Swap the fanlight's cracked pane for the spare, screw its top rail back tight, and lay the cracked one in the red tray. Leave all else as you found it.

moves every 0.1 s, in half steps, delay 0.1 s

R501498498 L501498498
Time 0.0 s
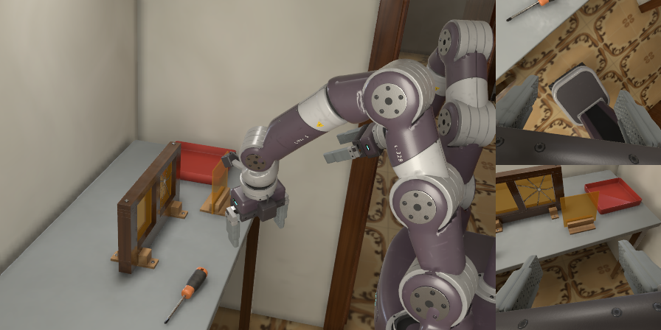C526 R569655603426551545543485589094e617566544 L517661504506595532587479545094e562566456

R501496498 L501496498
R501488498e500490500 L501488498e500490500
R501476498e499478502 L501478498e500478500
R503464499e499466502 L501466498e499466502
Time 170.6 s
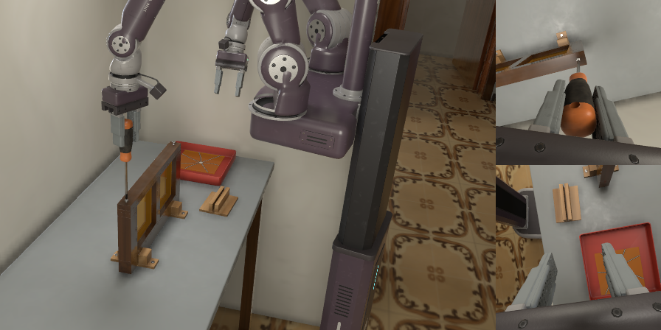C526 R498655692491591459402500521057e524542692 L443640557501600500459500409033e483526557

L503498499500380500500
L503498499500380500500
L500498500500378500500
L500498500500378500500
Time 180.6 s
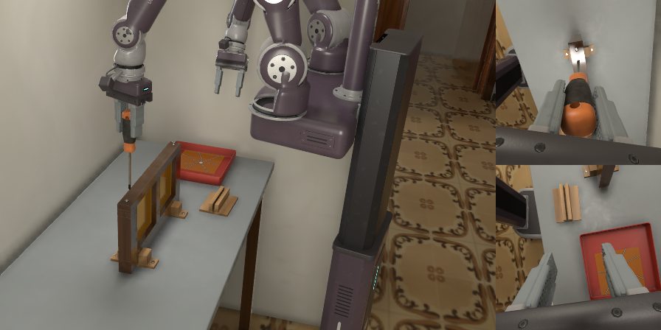C526 R498655692491591459402500521057e524542692 L444636565499600499409500541033e486523561

L521494590503398499500
L523494593503394499500
L522496595503394499500
L522496595502394501500
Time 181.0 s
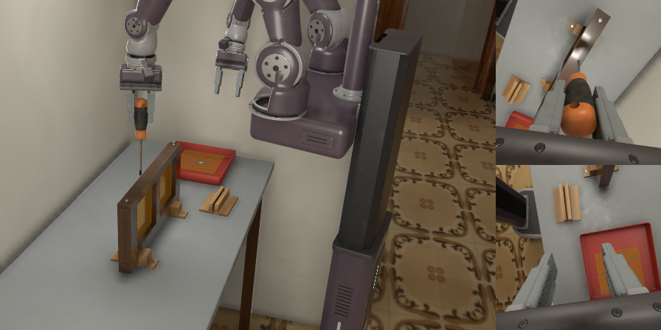C526 R498655692491591459402500521057e524542692 L448636585500600499405499468033e489523570

L522494595502392501500
L523494593503392499500
L521496590504392499500
L521496590504392501500
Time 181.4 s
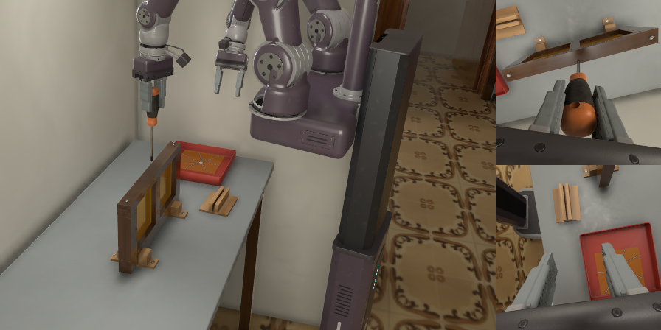C526 R498655692491591459402500521057e524542692 L453635604500600499456499410033e491524580

L521496590502392501500
L520496588503394499500
L520496588503392499500
L518494587504392501500
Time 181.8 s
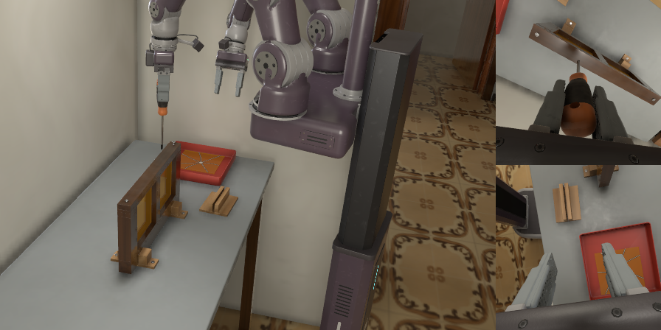C526 R498655692491591459402500521057e524541692 L457634623500600499532499405033e492528590

L519494585502394501500
R501498496 L518496576502404501500
L515496567502416501500
L511496546504438501500
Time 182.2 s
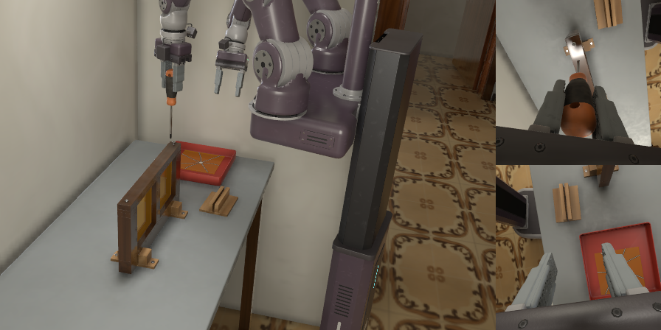C526 R498655692491591459402500521057e524541692 L460634641500600499588499453033e494532599

L507496528502460501500
L505498510503480499500
hold
hold
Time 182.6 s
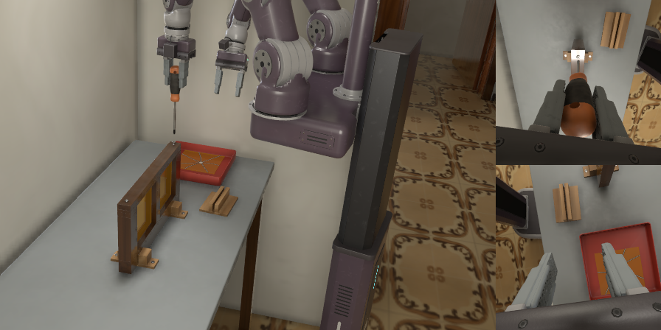C526 R498655692491591459402500521057e524541692 L461634644500600500594500465033e494533600

hold
hold
L501504498500496500500
L501512498500494500500
L501520498499492502500
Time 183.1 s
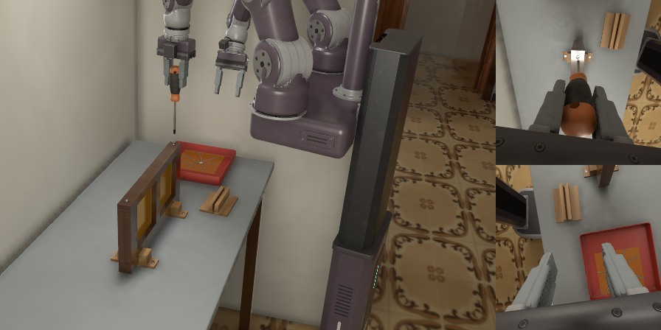C526 R498655692491591458402500521057e524541692 L461635644501600500594500467033e494533601

L501524496499490502500
L501522496
L501516496
L501510498
